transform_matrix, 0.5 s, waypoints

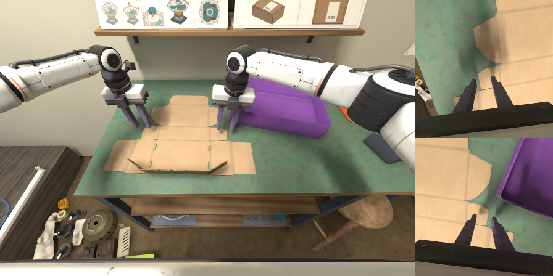R 570 -70 48, 0 8 -100, -4 -100 -8, 40. L 583 254 46, -1 -8 -100, -4 -100 8, 40. Base. Head 0 52. Camera 146 0 514, 62 0 -78, 0 -100 0
right matrix: 0.999 -0.041 0.001 0.570 -0.041 -0.996 0.076 -0.070 -0.002 -0.076 -0.997 0.048; gripper: 0.040
left matrix: 0.999 -0.040 -0.006 0.583 -0.040 -0.996 -0.080 0.254 -0.002 0.080 -0.997 0.046; gripper: 0.040
base: 0.000 0.000 0.000
head: -0.001 0.902

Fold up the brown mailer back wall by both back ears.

right matrix: 1.000 -0.024 -0.001 0.573 -0.024 -0.997 0.076 -0.067 -0.002 -0.076 -0.997 0.014
left matrix: 1.000 -0.022 -0.004 0.580 -0.023 -0.997 -0.080 0.253 -0.002 0.080 -0.997 0.012
